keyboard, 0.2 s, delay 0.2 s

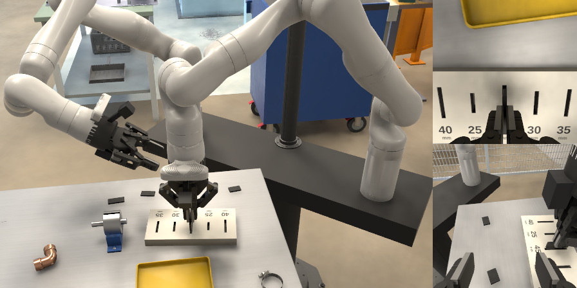R -158 582 865, 87 50 -3, -4 0 -100, 62. L -70 657 756, 0 100 0, -100 0 0, 3. Camera 721, -1 54 84, 100 2 0

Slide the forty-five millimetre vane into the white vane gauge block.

L> d1 f4 s1 x3
